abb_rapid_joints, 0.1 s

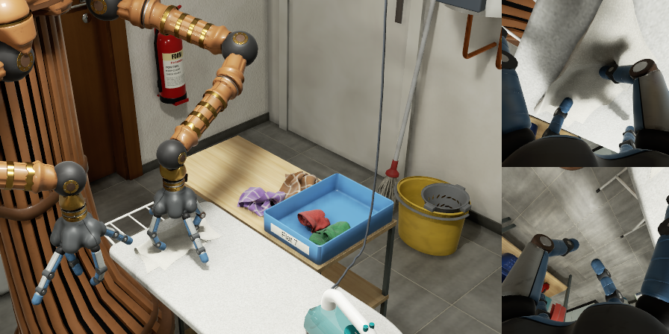R joints 98 87 -118 136 67 -72 60, 374 -459 996, 0 0 -100, 95 -31 0, 39, tips 0 -29 179, 146 0 157, 0 30 179, -146 0 157. L joints 6 78 -116 104 71 -67 -19, 461 -132 897, -1 -1 -100, 54 84 -2, 76, tips 0 46 177, 146 0 158, 0 -50 178, -146 0 158. Torso joints 483. Base. Camera 1269 -1575 2124, -32 80 -52, 93 36 -2
T_ROB_R: MoveAbsJ [97.8,87.5,-118.5,135.7,66.7,-72.3,60.0], vmax, fine, tool0;
T_ROB_R: g_MoveTo 39.4;
T_ROB_R: Set_thumb [0.0,-29.3,179.2];
T_ROB_R: Set_index [145.8,-0.1,157.5];
T_ROB_R: Set_middle [0.0,29.7,179.0];
T_ROB_R: Set_ring [-145.8,0.0,157.4];
T_ROB_L: MoveAbsJ [6.3,77.9,-116.4,103.7,70.9,-67.0,-19.0], vmax, fine, tool0;
T_ROB_L: g_MoveTo 76.2;
T_ROB_L: Set_thumb [0.0,46.0,177.0];
T_ROB_L: Set_index [145.8,0.0,157.8];
T_ROB_L: Set_middle [0.2,-49.9,178.1];
T_ROB_L: Set_ring [-145.8,0.1,157.8];
Set_torso [482.6];
Set_base [0.0,0.0,0.0];

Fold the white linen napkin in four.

T_ROB_R: Set_index [146.1,-0.1,157.2];
T_ROB_R: Set_middle [0.1,29.6,179.0];
T_ROB_R: Set_ring [-146.1,0.0,157.7];
T_ROB_L: MoveAbsJ [6.4,77.7,-116.6,103.5,70.8,-66.8,-19.2], vmax, fine, tool0;
T_ROB_L: g_MoveTo 48.6;
T_ROB_L: Set_thumb [0.0,31.5,174.0];
T_ROB_L: Set_index [141.4,0.0,161.3];
T_ROB_L: Set_middle [0.2,-25.9,171.1];
T_ROB_L: Set_ring [-141.8,0.1,161.3];
